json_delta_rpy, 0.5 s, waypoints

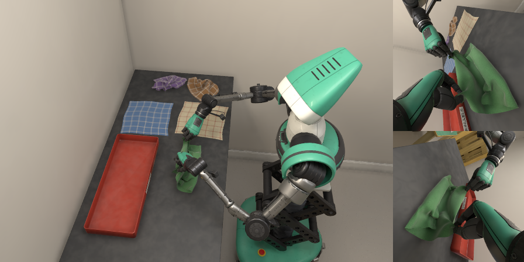R 543 -96 949, 53 1 -85, 7 100 5, 0, tips 12 39 125, 17 51 125, 6 45 65, -10 43 58, -22 41 52. L 550 93 950, 52 0 -85, -8 100 -4, 0, tips 13 -41 124, 17 -55 125, 7 -44 65, -10 -42 58, -21 -41 52. Base. Camera 352 1015 2229, 9 -67 -74, -99 -12 0

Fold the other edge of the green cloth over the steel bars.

{"right": {"position": {"x": -20.1, "y": -0.3, "z": -3.6}, "rotation": {"roll": -0.2, "pitch": -2.0, "yaw": 0.0}, "thumb": {"thumb_x": 3.1, "thumb_y": 12.4, "thumb_z": -3.4}, "index": {"index_x": 1.3, "index_y": -9.4, "index_z": -3.4}, "middle": {"middle_x": 0.0, "middle_y": 0.0, "middle_z": -0.2}, "ring": {"ring_x": -0.1, "ring_y": 0.0, "ring_z": 0.0}, "little": {"little_x": 0.5, "little_y": -0.2, "little_z": -0.7}}, "left": {"position": {"x": -19.7, "y": -0.2, "z": -3.6}, "rotation": {"roll": 0.0, "pitch": -2.4, "yaw": 0.0}, "thumb": {"thumb_x": 2.8, "thumb_y": -5.7, "thumb_z": -1.8}, "index": {"index_x": -0.1, "index_y": 4.5, "index_z": -1.1}, "middle": {"middle_x": 0.0, "middle_y": 0.0, "middle_z": 0.1}, "ring": {"ring_x": -0.1, "ring_y": 0.0, "ring_z": 0.1}, "little": {"little_x": 0.1, "little_y": 0.7, "little_z": -0.6}}}
